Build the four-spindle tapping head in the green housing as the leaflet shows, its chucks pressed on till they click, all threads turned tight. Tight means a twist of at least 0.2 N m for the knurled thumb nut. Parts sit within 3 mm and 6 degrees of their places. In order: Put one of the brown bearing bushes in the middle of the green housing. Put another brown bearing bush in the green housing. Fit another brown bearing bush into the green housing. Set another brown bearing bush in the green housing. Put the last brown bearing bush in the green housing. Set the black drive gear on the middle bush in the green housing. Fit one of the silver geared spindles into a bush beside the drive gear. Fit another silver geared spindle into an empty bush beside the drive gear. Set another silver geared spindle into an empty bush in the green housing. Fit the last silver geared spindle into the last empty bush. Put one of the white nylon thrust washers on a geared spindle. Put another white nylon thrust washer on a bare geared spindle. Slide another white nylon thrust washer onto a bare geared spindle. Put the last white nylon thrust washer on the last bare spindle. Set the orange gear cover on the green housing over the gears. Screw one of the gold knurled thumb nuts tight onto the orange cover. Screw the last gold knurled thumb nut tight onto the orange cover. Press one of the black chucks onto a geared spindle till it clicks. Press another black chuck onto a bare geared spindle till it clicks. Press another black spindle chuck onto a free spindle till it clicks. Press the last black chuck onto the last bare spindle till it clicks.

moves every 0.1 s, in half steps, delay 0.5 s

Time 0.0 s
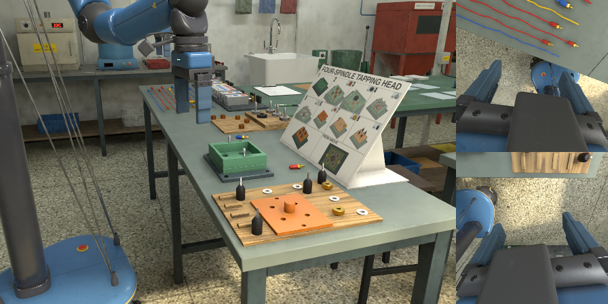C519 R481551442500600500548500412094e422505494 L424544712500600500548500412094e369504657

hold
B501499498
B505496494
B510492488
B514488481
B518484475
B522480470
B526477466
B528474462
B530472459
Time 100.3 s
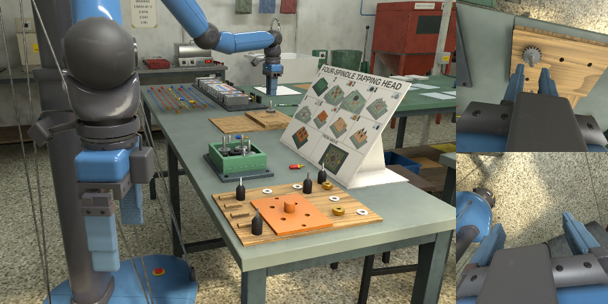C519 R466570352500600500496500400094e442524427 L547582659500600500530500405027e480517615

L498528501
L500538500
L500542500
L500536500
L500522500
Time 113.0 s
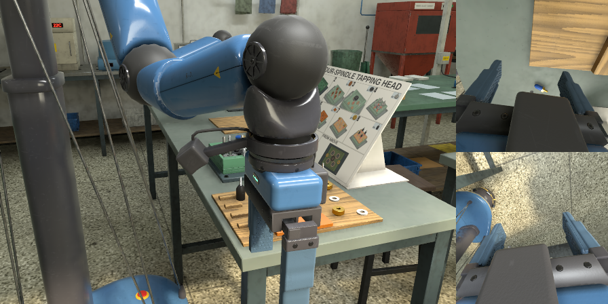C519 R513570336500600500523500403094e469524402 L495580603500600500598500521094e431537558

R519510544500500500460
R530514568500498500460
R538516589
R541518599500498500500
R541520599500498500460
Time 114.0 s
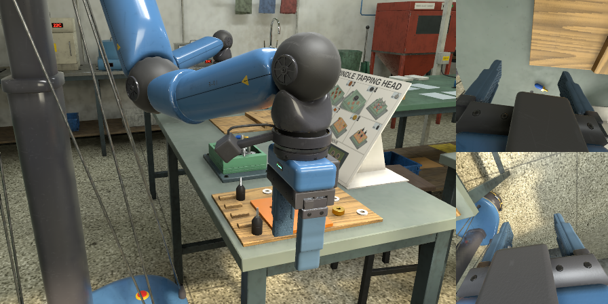C519 R523575361500600499524499403054e468531417 L495580603500600500598500521094e431537558

R541520599502498499500
R541520599
R542520597502498499500
R542518597
R543518598500498500500
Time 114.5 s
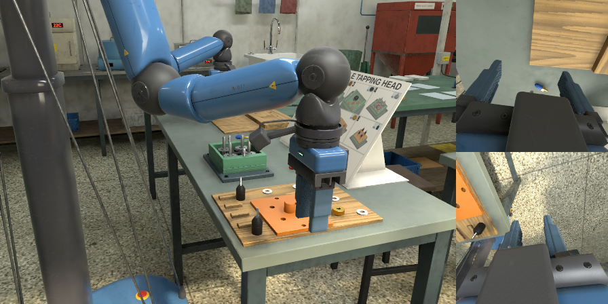C519 R535581388500600499526499403038e467534428 L495580603500600500598500521094e431537558

R543520598
R540520598502498499500
R540520598
R542518597502498499500
R540520595
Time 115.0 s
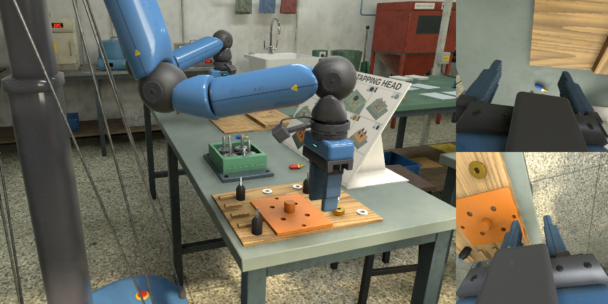C519 R547586415500600499527499404038e470534436 L495580603500600500598500521094e431537558

R540520591500498500500
R529520571
R518518547502498499500
R509520521
R504520505
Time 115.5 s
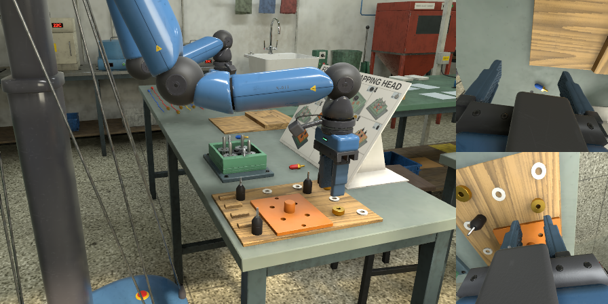C519 R558592442500600499529499404038e478531443 L495580603500600500598500521094e431537558

R500514500
R499506498
hold
hold
R499510498
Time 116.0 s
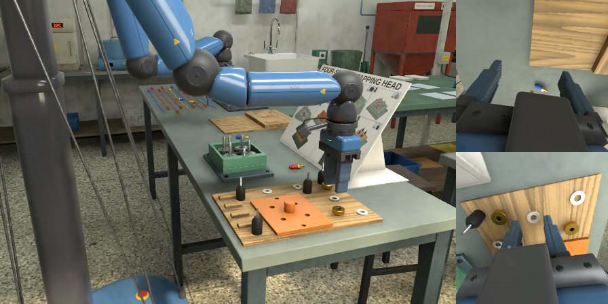C519 R563598453500600500530499405038e484529446 L495580603500600500598500521094e431537558

R499522496501500502500
R499524496
R500518497
R500510500
hold
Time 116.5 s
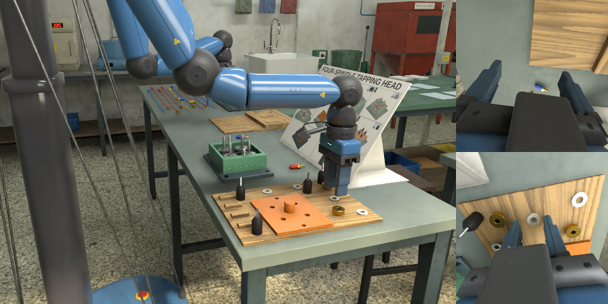C519 R563599453500600500530500405038e484529446 L495580603500600500598500521094e431537558

hold
R500498500500500500463
hold
R500500500
hold
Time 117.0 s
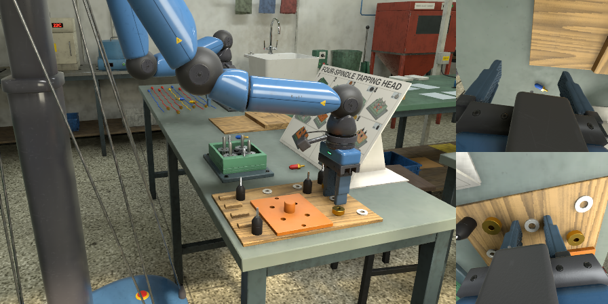C519 R563604452499600500530500405038e485528446 L495580603500600500598500521094e431537558

hold
hold
hold
hold
R498482501
R496466508
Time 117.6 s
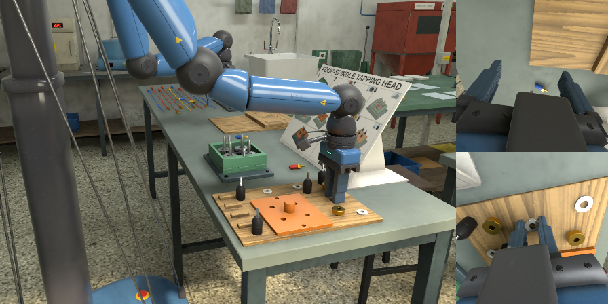C519 R563604452499600500530500405022e485528446 L495580603500600500598500521094e431537558

R487456533
R475454560
R467460581
R464468591
R461476593
R458478590
R452480588
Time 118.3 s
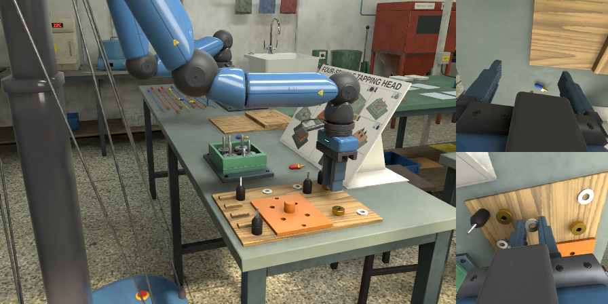C519 R560595459500600500530500405022e481530448 L495580603500600500598500521094e431537558

R447480586
R442478582
R436478577
R431480574
R426480567
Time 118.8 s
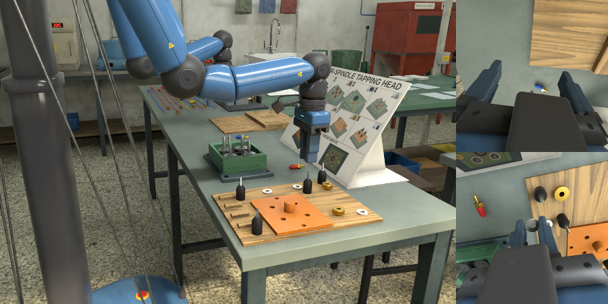C519 R549588484500600500530500405022e474532455 L495580603500600500598500521094e431537558

R422480563
R420480559
R421482555
R432486550
R451496535
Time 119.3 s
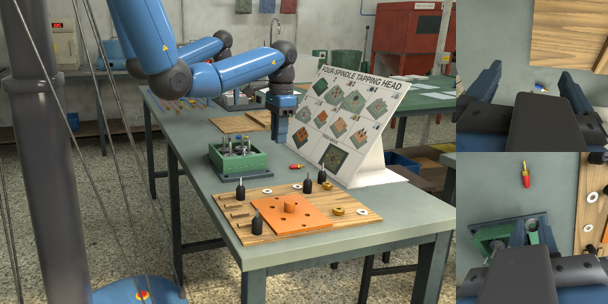C519 R531582505500600500530500405022e466534460 L495580603500600500598500521094e431537558

R471506522
R487516510
R498522501
R502516499
hold
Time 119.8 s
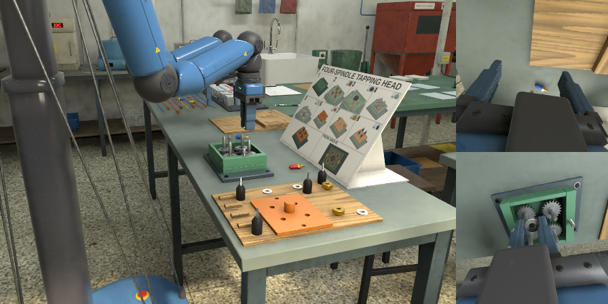C519 R512578519500600500530500405022e459535461 L495580603500600500598500521094e431537558

hold
hold
R500508500
R500518500
R499534498
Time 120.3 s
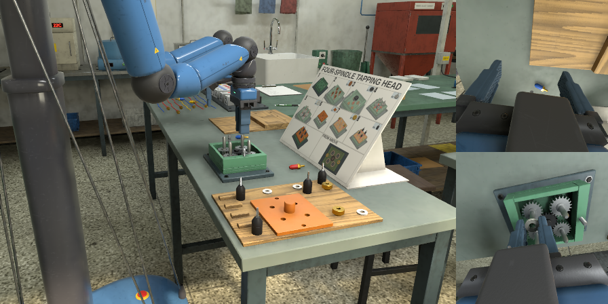C519 R511582520499600500530500405022e458535461 L495580603500600500598500521094e431537558

R499546498
R500540500
R500526500500500500510
R500512500500500500508
R500504500
hold
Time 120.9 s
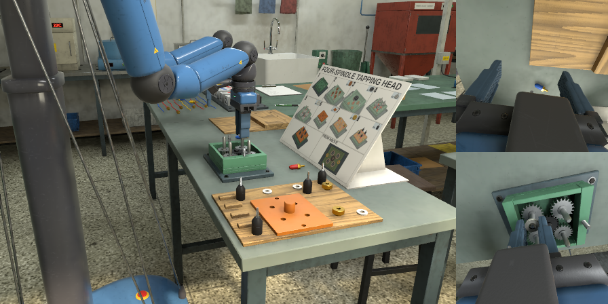C519 R510588520499600500530500405022e458536461 L495580603500600500598500521094e431537558

hold
hold
hold
hold
R500482500
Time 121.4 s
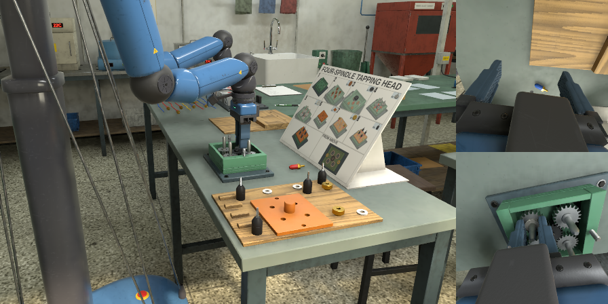C519 R511593520499600500530500405029e458536460 L495580603500600500598500521094e431537558

R507464500500500500507
R536462500
R566472500
R583488497
R589500487
R571508458
R543510429
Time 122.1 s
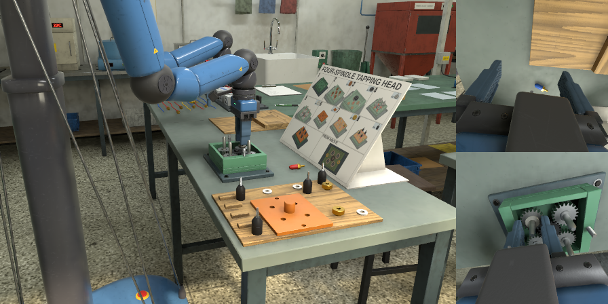C519 R512588520499600500530500405030e460535462 L495580603500600500598500521094e431537558

R515510408
R496510397
R482510395499500498500
R476510397
R476510400
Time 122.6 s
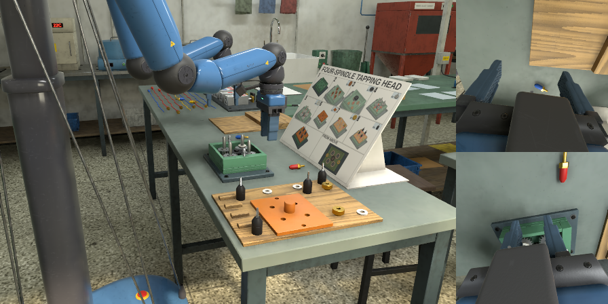C519 R532587514499600500530500405037e470532463 L495580603500600500598501521094e431537558

R476510400
R476512403
R476516410
R483524435
R491528462
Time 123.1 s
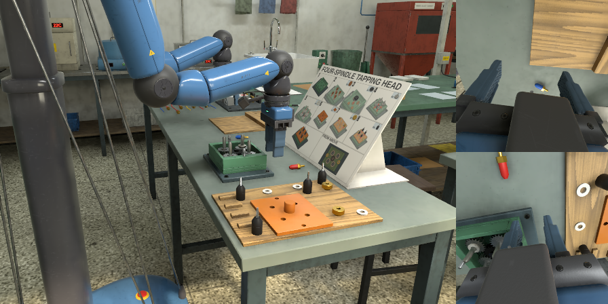C519 R530589486500600500530500405037e457537450 L495580603500600500598500521094e431537558

R497532482
R499530496
R500518500
hold
hold
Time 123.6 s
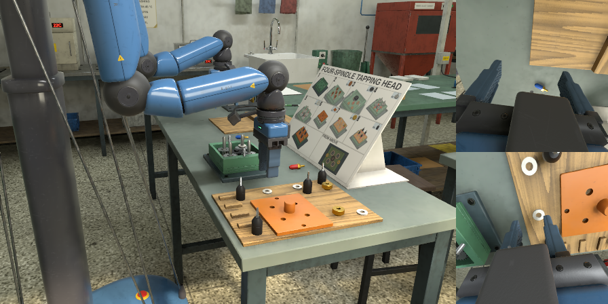C519 R524594464500600500530500405037e447539444 L495580603500600500598500521094e431537558

hold
R501510502
R501518502
R501520502
R500516500
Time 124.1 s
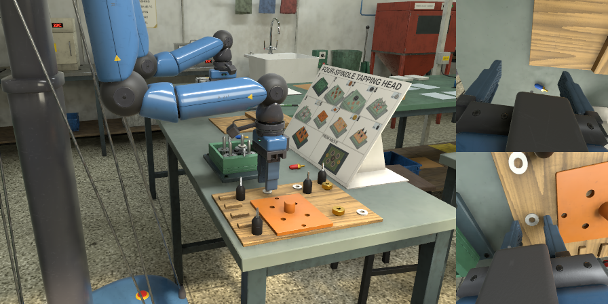C519 R524599463499600500530500405037e446539444 L495580603500600500598500521094e431537558

R500508500
hold
hold
R500500500502500499463
hold
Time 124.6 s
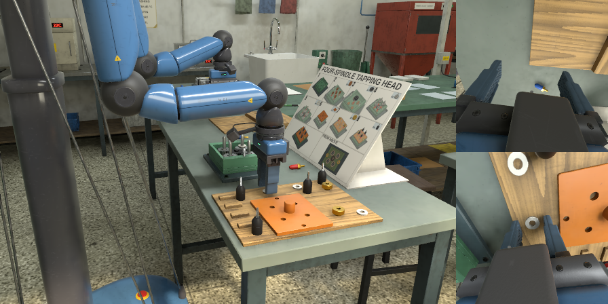C519 R524603463499600500530500405037e447539444 L495580603500600500598500521094e431537558

hold
hold
hold
hold
hold
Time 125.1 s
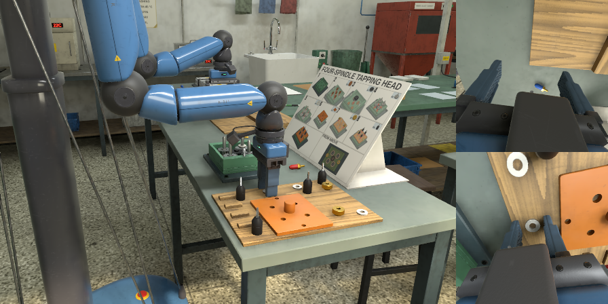C519 R524604463500600500530500405030e447539444 L495580603500600500598500521094e431537558

hold
R500480503
R497460510
R491446537
R486442567
R482446585
R479454594
R478458600
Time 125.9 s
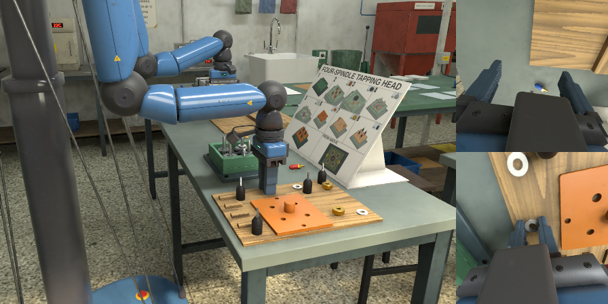C519 R524601463500600500530500405023e446539444 L495580603500600500598500521094e431537558

R478462600
R480464596
R482470587
R487484565
R491498540
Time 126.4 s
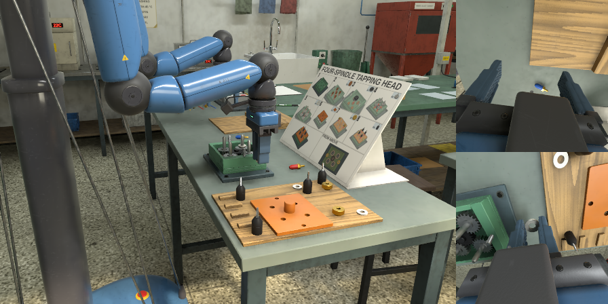C519 R520587483500600500530500405023e450538447 L495580603500600500598500521094e431537558

R496512518500500500500
R500520503
R499516498
hold
hold
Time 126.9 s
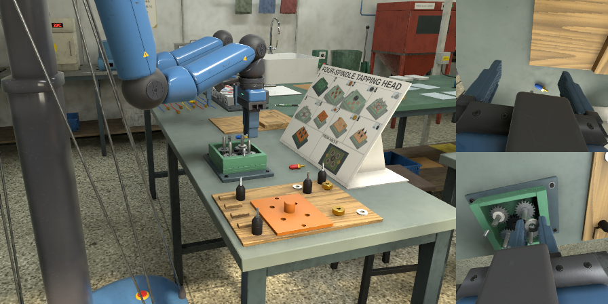C519 R515580505500600500530500405023e456537455 L495580603500600500598500521094e431537558

hold
R500510500
R500522500
R500534500
R500540500
